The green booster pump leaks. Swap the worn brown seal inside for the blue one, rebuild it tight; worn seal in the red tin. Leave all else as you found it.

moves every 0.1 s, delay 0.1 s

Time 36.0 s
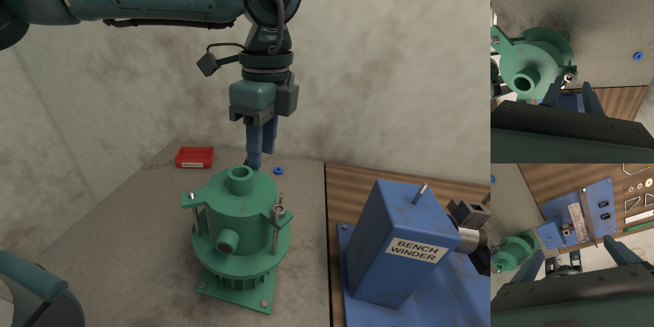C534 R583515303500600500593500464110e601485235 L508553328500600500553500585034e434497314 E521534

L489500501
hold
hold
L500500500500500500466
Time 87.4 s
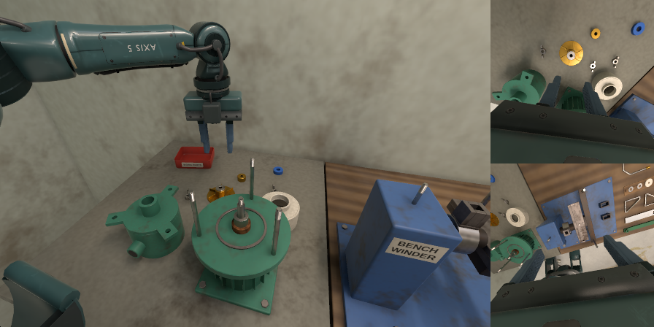C534 R583515303500600500593500464110e601485235 L486565357500600500600500496042e420514320 E521534

L512464460500507500500e500483490
L513472454500507500500e500484490
L514481451499507500500e501486491
L515489449499507500500e503487493
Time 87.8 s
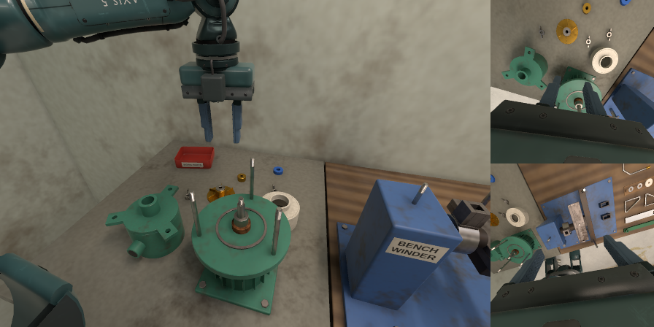C534 R583515303500600500593500464110e601485235 L492550339500600501599500486042e420506316 E521534

L516497448499506500500e505489495
L516505447500506500500e508490496
L513513456500506500500e508494499
L509520471499505500500e506499502
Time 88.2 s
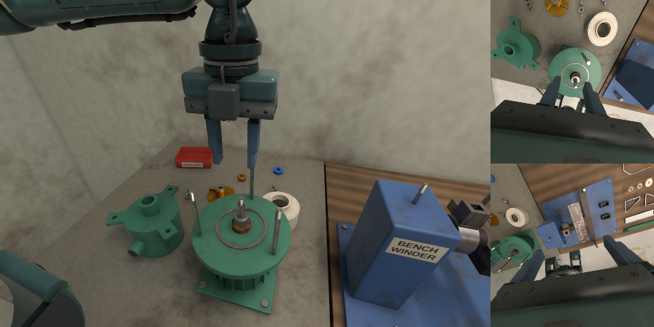C534 R583515303500600500593500464110e601485235 L498550317500600501597501476042e422501313 E521534

L505519486499503500500
L502511496
hold
hold
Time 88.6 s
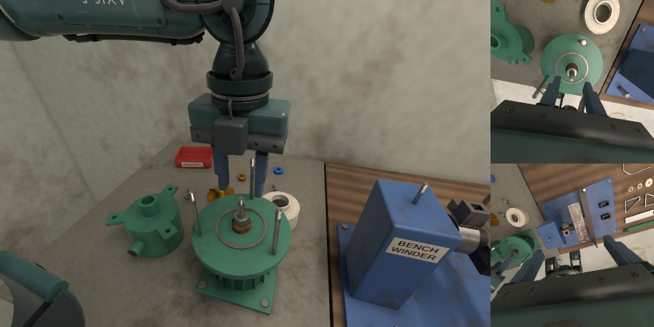C534 R583515303500600500593500464110e601485235 L500556311499600500596501472042e424501314 E521534

L500500500
L500508500
L499522500
L499533501
L500536500e501510508
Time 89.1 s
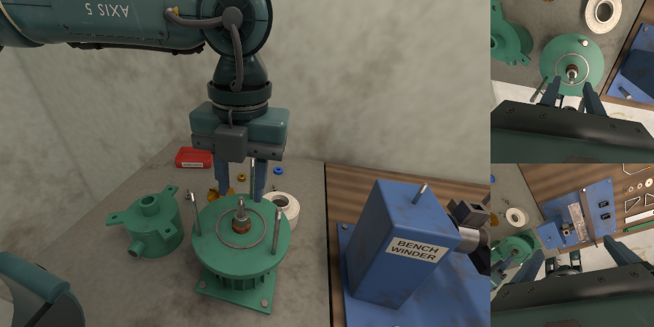C534 R583515303500600500593500464110e601485235 L500560312499600500596501472042e424502315 E521534

L500529500e502507506
L500516500e501504503
L500506500
hold
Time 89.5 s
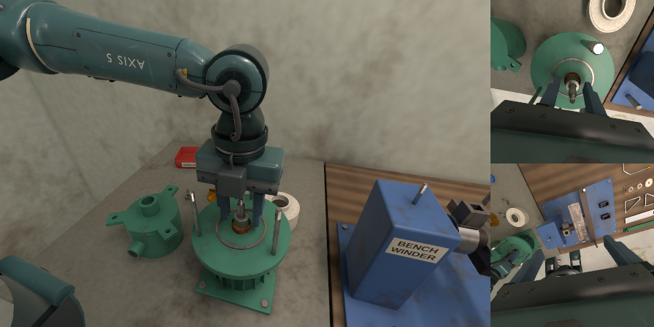C534 R583515303500600500593500464110e601485235 L499572312499600500596501472042e425506318 E521534

hold
L500500500500500500460
L500500500500500500460
L500500500500500500464
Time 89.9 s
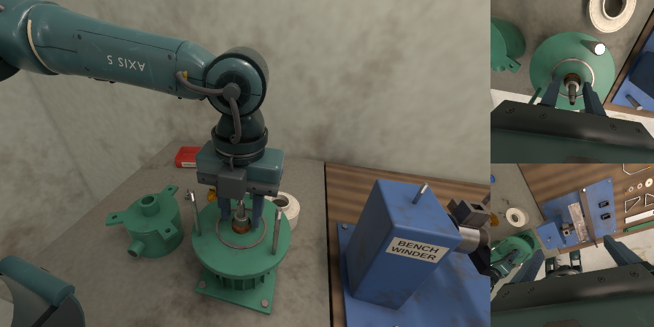C534 R583515303500600500593500464110e601485235 L500572311500600500596500472036e425506318 E521534

hold
hold
hold
L500497500
L500486500
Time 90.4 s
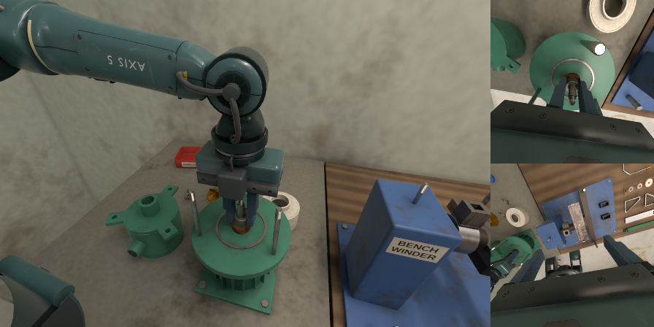C534 R583515303500600500593500464110e601485235 L500572311500600500596500473023e425506318 E521534

L500473500
L500459501e497487490
L501451503e499484489
L502453513e501488492
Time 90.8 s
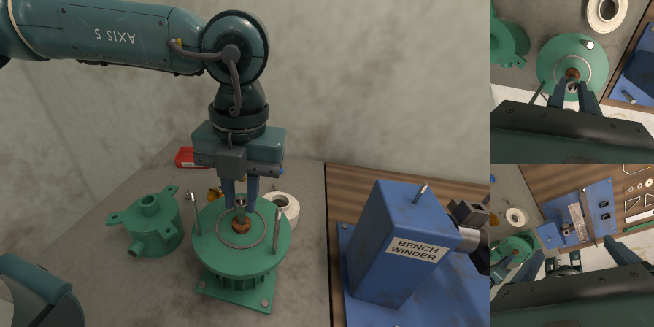C534 R583515303500600500593500464110e601485235 L500562312500600500596500473023e424503315 E521534

L502464526e504494497
L503482540e507501504
L505496550500500500500e510506509
L505508554e512511513
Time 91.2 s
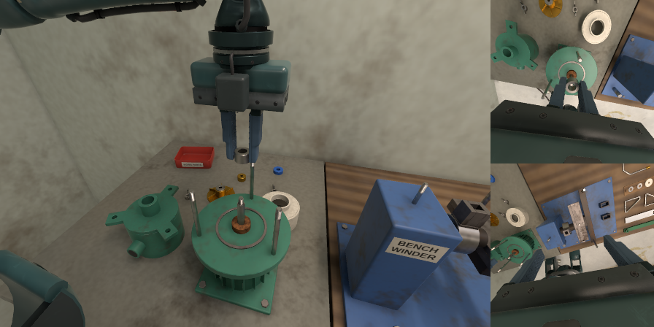C534 R583515303500600500593500464110e601485235 L501546322500600500596500473023e426500314 E521534

L504515554e513513513
L504522552e514514513
L504527549e515516514
L504532544e514518514
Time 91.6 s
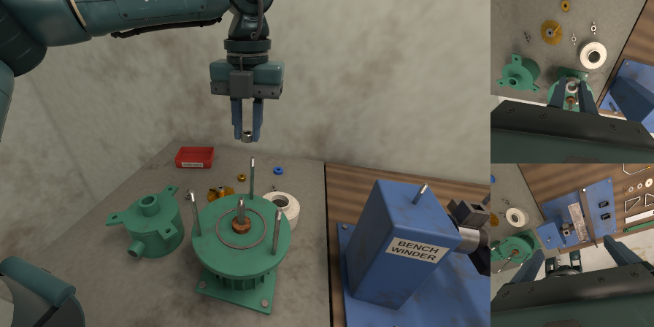C534 R583515303500600500593500464110e601485235 L503552345500600499596500472023e432505319 E521534

L504538540e514520513
L503544535e512521512
L503549530
L503550522
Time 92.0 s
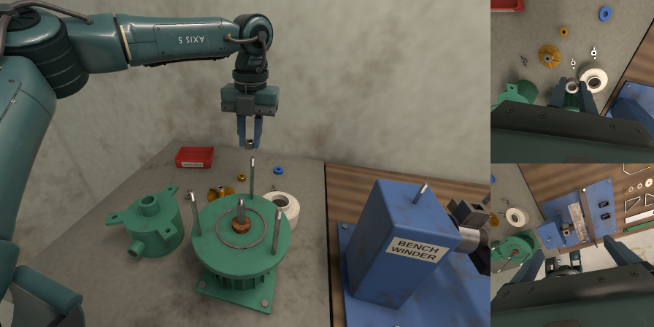C534 R583515302500600500593500464110e601485235 L504568362500600499596500472023e438513325 E521534

L502553516
L501555512
L500553508
L500547504e504519505
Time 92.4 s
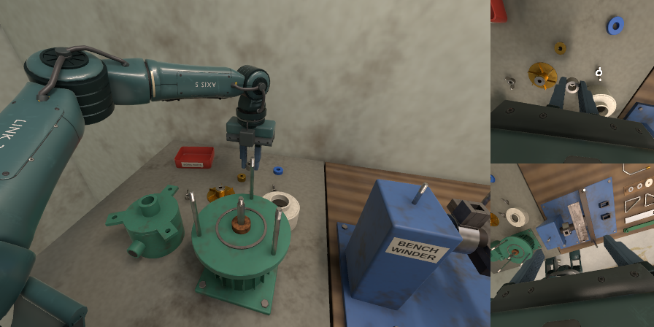C534 R583515303500600500593500464110e601485235 L505590369500600500596500472023e441524330 E521534

L501536502e504513503
L501523500
L500515499
L500507500
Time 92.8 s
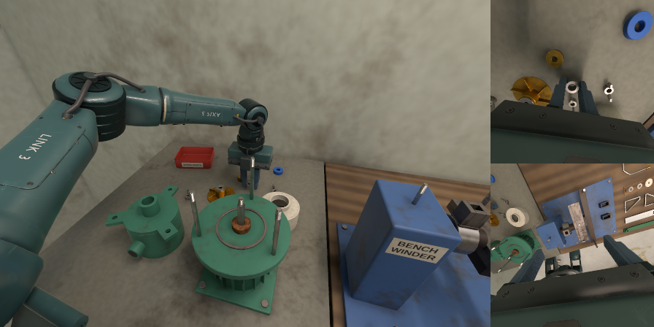C534 R583515303500600500593500464110e601485235 L505606370500600500596500472023e443531331 E521534

hold
hold
hold
L499503500500500500517
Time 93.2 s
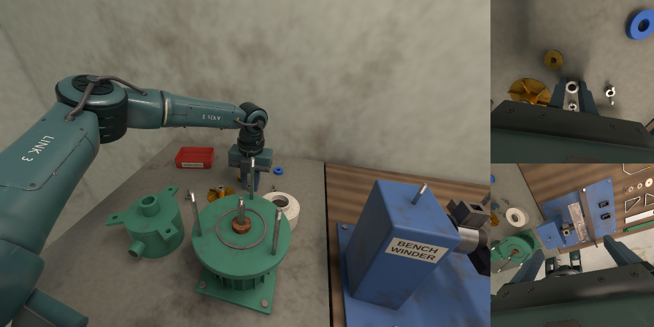C534 R583515303500600500593500464110e601485235 L505607370500600500596500472023e443532332 E521534

hold
hold
L500500500
L500493500
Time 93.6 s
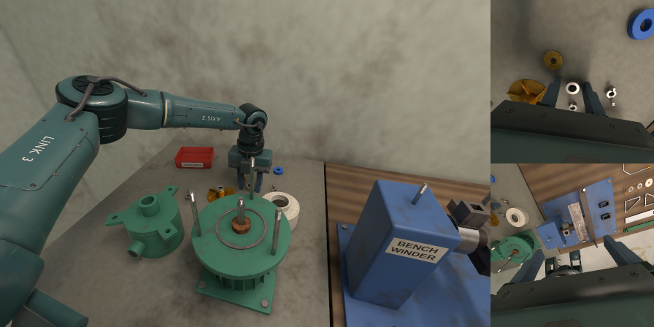C534 R583515303500600500593500464110e601485235 L505608370500600500596500472040e443532332 E521534

L500480500
L500465499
L500454497
L500448493500500500503
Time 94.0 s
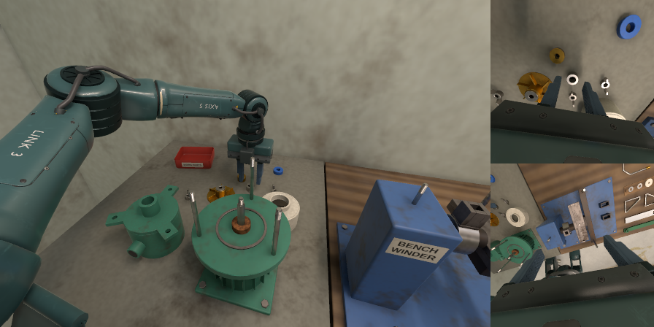C534 R583515303500600500593500464110e601485235 L505598370500600500596500472040e442529331 E521534

L499447489e493474491
L498448483500500500504e492473490
L498450477e491475489
L498454472e490476488
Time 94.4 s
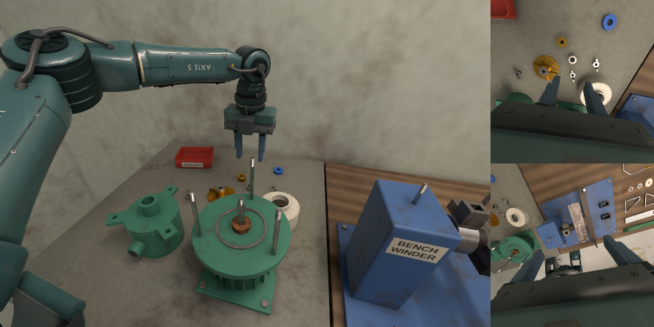C534 R583515303500600500593500464110e601485235 L504575364500600500596500472044e439518327 E521534

L497458467499500500500
L496462463
L496466458
L496470455
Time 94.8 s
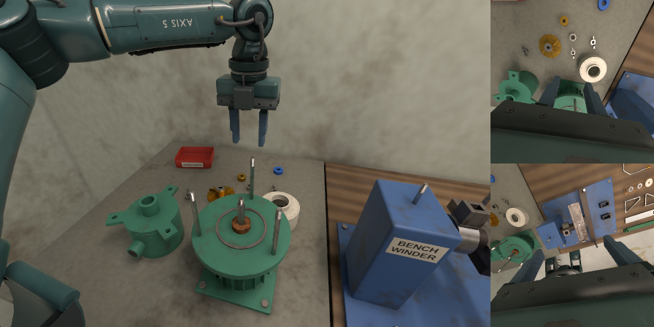C534 R583515303500600500593500464110e601485235 L503557350500600500596500472044e434509322 E521534

L496474452e488483486
L496479450e488484485
L496484449e490486487
L496495450e491491490
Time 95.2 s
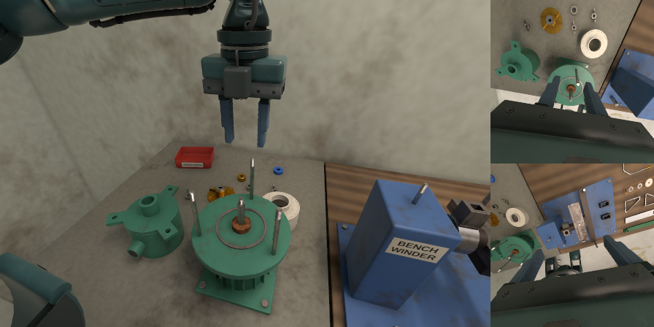C534 R583515303500600500593500464110e601485235 L501546329500600500596500472044e428502316 E521534

L497510455e492496493
L498522467e495501498
L499528482e497505503
L499523494
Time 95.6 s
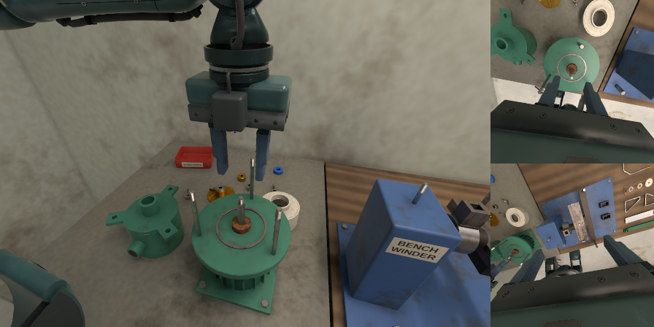C534 R583515303500600500593500464110e601485235 L500551312500600500596500472044e424499313 E521534

L500512498
hold
L500500500
hold
L500510501
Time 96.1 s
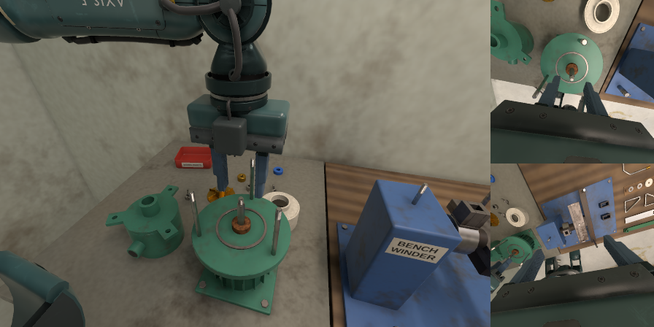C534 R583515303500600500593500464110e601485235 L500556311500600500596500472044e424501314 E521534

L500527500
L500539500e502511508
L500543500e503511509
L500534500
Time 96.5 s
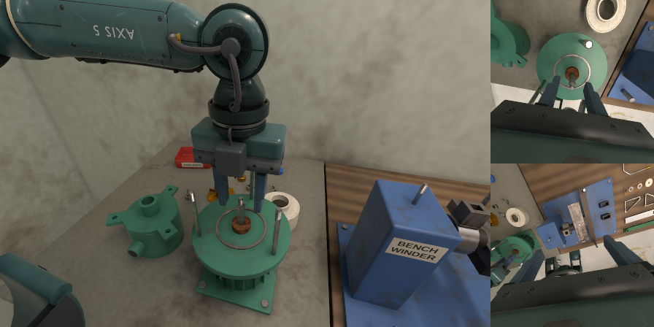C534 R583515303500600500593500464110e601485235 L500566311500600500596500472044e424504316 E521534

L500520500
L500508500
hold
hold
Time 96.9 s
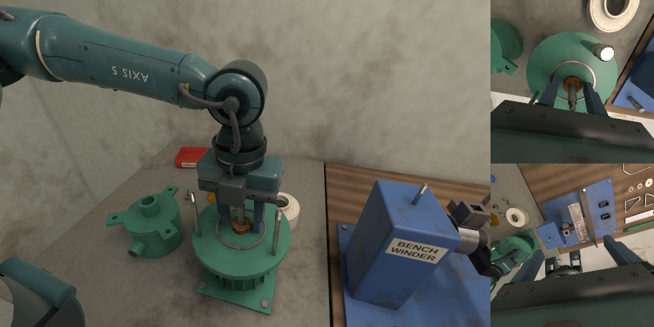C534 R583515303500600500593500464110e601485235 L500576311500600500596500472044e425507319 E521534

L500499500500500500460
L500499500500500500460
L500500500500500500461
hold
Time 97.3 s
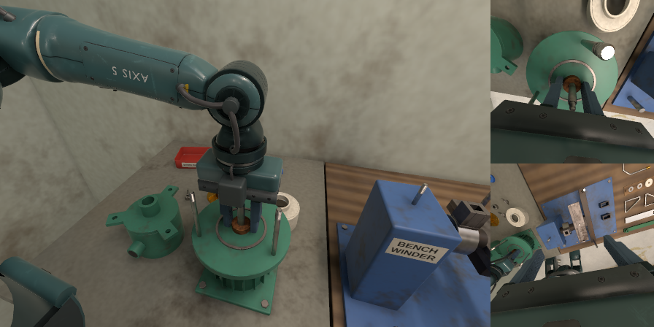C534 R583515303500600500593500464110e601485235 L500576311500600500596500472032e425507319 E521534

L500498500
L500488500
L500474500
L500457500
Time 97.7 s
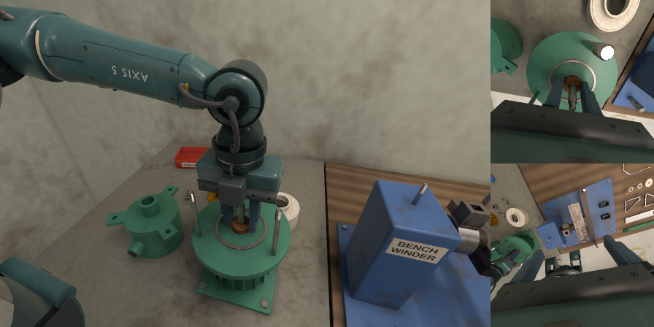C535 R583515302500600500593500464110e601485234 L499575311500600499596500472031e425507318 E521534

L500447501e496482486
L498445506501499500500e496484487
L494453514502498500500e494490490
L487476528501497500500e490501496
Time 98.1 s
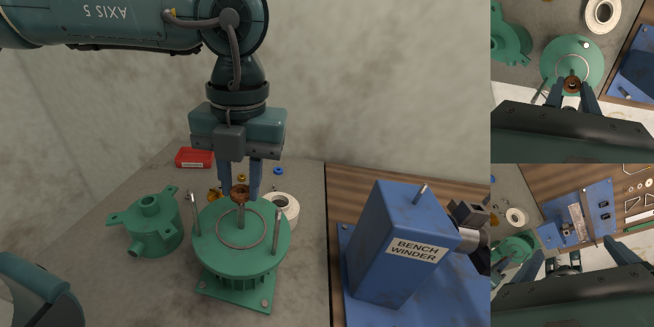C534 R583515303500600500593500464110e601485235 L499555313500600500596500473031e423502314 E521534

L482502541501497500500e487510501
L480515546502497501500
L480517546502497501500
L480518546502496500500
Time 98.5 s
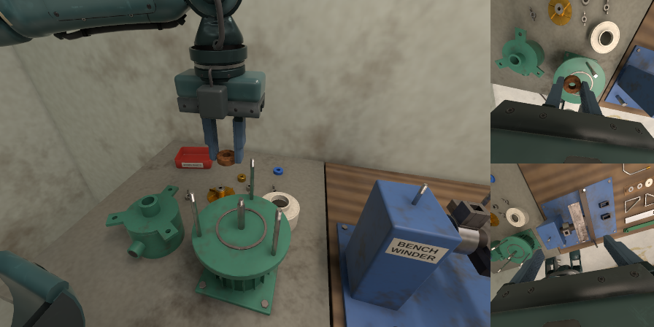C535 R583515303500600500593500464110e601485234 L493552328500600502597500477031e418505314 E521534

L480521546502496500500
L480521546503496500500e493513503
L480520546503497500500
L481520545503497500500
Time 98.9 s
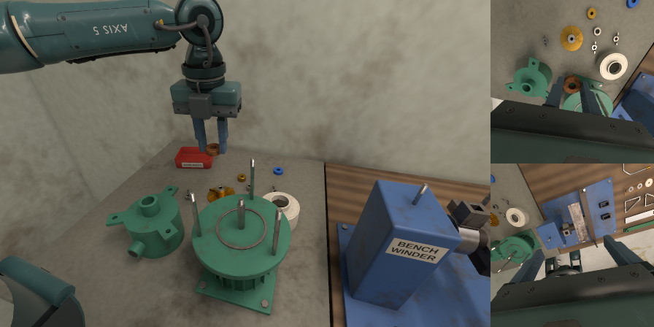C535 R583515303500600500593500464110e601485234 L484560347500600505598501482031e414511316 E521534

L481521545502496500500
L481521545502496499500
L480521546502497499500
L481520545503497500500
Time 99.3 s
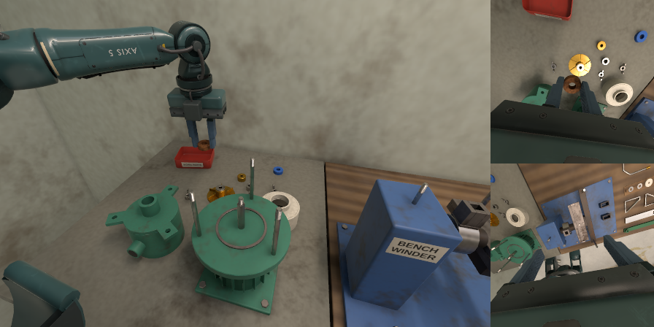C534 R583515303500600500593500464110e601485235 L476569367501600507599500488031e414517319 E521534

L481520545503497500500e511508509
L482521545503496500500
L482522545503496499500
L482523544502497499500
